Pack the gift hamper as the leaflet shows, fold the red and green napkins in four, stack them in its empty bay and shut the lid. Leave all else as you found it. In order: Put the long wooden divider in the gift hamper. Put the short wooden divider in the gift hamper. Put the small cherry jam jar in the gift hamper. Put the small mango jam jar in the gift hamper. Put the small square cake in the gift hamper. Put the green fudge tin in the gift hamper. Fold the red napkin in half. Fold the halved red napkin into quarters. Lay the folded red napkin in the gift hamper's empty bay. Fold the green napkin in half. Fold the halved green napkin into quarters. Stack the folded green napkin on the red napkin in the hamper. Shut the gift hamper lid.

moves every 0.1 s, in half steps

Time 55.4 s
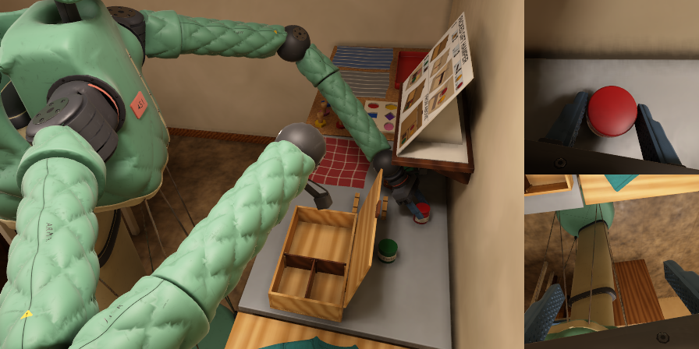C542 R481664394458590509482501402110e432607286 L611776497556575465447500415052e509654585

L496498501500500500497
hold
L496498501500500500497
hold
L495498503498500500497
L495498503498500500497
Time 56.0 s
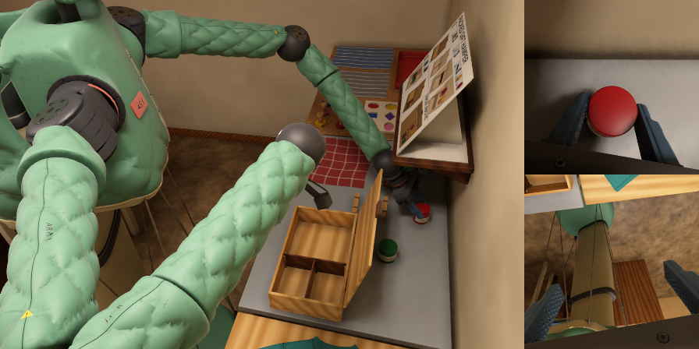C542 R481664394458590509482501402110e432607286 L611776497556575465447500415049e509654585

L495498503500500500497
hold
L496498501500500500497
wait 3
L494498501
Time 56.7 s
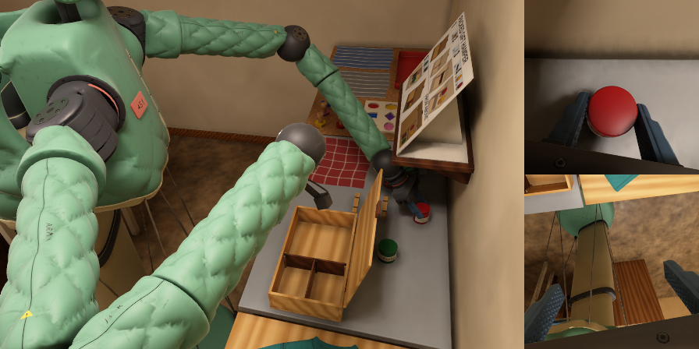C542 R481664394458590509482501402110e432607286 L611776497556575465447500415049e509654585

L493500503
hold
hold
L480482506500504500500
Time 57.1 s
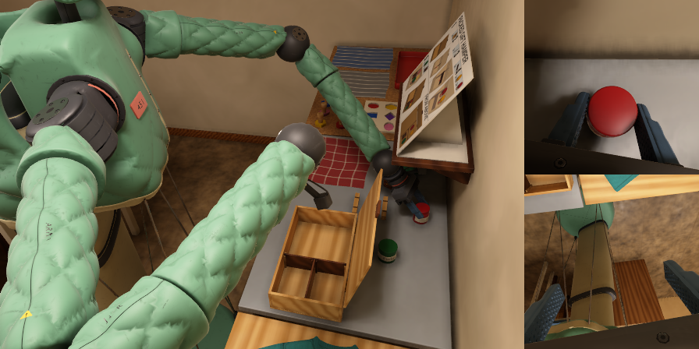C542 R481664394458590509482501402110e432607286 L611775497556575465447500415049e509654586

L463462510500510502500
L441448518500520502500e497448540
L419446523500526500500e490446553
L406448528500528500500e490434553
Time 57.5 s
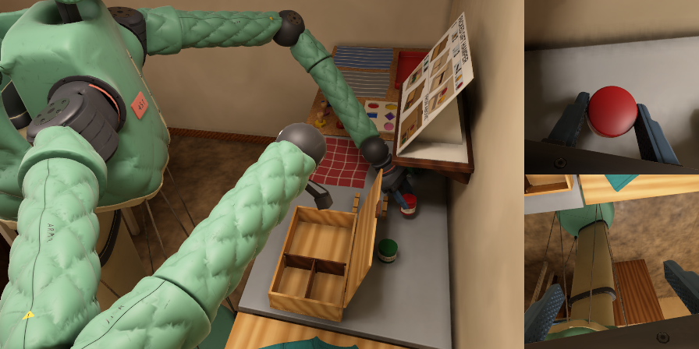C542 R481664394458590509482501402110e432608286 L600767500551575459437500422049e506646598

L405446524498528500500e490434547
L404450518500526500500e489436541
L405450514500526502500e494434529
L402450509500524502500e494430525
